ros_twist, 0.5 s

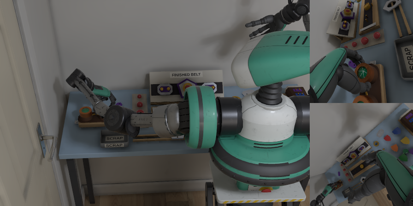R 442 -44 464, 10 91 -41, 57 -38 -73, 96, tips 15 -12 123, 21 106 124, 4 106 125, -13 107 122, -28 104 102. L 461 546 73, 0 1 -100, -45 89 1, 52, tips 15 -12 124, 24 -79 126, 6 -80 125, -10 -40 66, -21 -39 60. Base. Camera -868 374 1171, 78 -3 -63, -4 -100 0

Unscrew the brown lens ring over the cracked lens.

right_twist: {linear: {x: 0.000, y: 0.000, z: 0.000}, angular: {x: 0.00, y: 0.00, z: 0.00}}
right_gripper: {position: 0.096}
right_thumb: {thumb_x: 0.000, thumb_y: 0.000, thumb_z: 0.000}
right_index: {index_x: 0.000, index_y: 0.000, index_z: 0.000}
right_middle: {middle_x: 0.000, middle_y: 0.000, middle_z: 0.000}
right_ring: {ring_x: 0.000, ring_y: 0.000, ring_z: 0.000}
right_little: {little_x: 0.000, little_y: 0.000, little_z: 0.000}
left_twist: {linear: {x: 0.002, y: -0.002, z: -0.002}, angular: {x: 0.00, y: -0.01, z: 1.40}}
left_gripper: {position: 0.033}
left_thumb: {thumb_x: 0.004, thumb_y: -0.068, thumb_z: -0.014}
left_index: {index_x: -0.003, index_y: 0.036, index_z: -0.007}
left_middle: {middle_x: 0.000, middle_y: 0.033, middle_z: -0.009}
left_ring: {ring_x: 0.000, ring_y: 0.000, ring_z: -0.010}
left_little: {little_x: 0.003, little_y: -0.001, little_z: -0.011}
cmd_vel: {linear: {x: 0.000, y: 0.000}, angular: {z: 0.000}}
